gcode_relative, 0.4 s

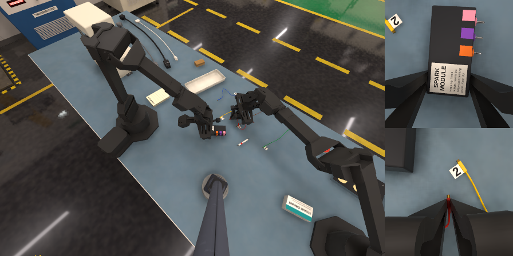R 334 82 17, -12 26 -96, 77 63 8, 4. L 213 145 16, 20 -19 -96, -84 -54 -7, 44. Camera -106 35 649, 40 26 -88, 54 -84 0

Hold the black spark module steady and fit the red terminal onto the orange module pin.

T1 G91 G1 X-17.6 Y-18.5 Z41.6 A-0.3 B13.4 C-24.3 S0.0
T2 G91 G1 X1.2 Y-1.0 Z16.2 A0.1 B0.0 C0.8 S39.4
